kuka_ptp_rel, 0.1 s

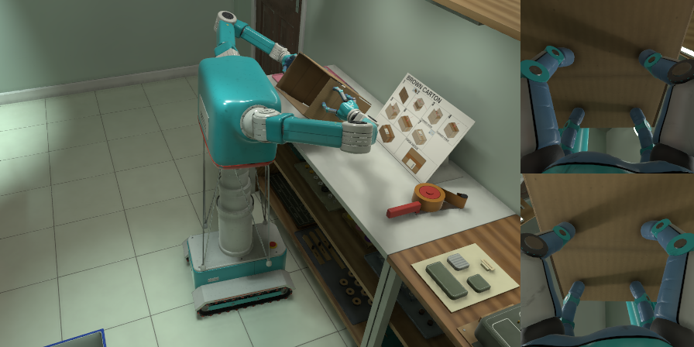R joints 94 71 -100 114 31 45 -44, 397 -74 233, -15 99 -1, -98 -15 -16, 86, tips 0 -50 124, 52 0 123, 0 49 123, -50 0 123. L joints 35 101 -46 130 22 41 -38, 351 212 230, 17 -99 -2, 97 16 16, 86, tips 0 49 123, 51 0 123, 0 -50 123, -50 0 123. Torso joints 352. Base. Camera -344 -1536 1112, 23 76 -61, 96 -27 2

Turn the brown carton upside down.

R: PTP_REL {A1 1.33, A2 -0.30, A3 -0.77, A4 -1.12, A5 0.55, A6 0.70, A7 4.78}
R: GRIP(84.7)
L: PTP_REL {A1 1.83, A2 -0.66, A3 -0.53, A4 -0.93, A5 -0.79, A6 -0.14, A7 5.97}
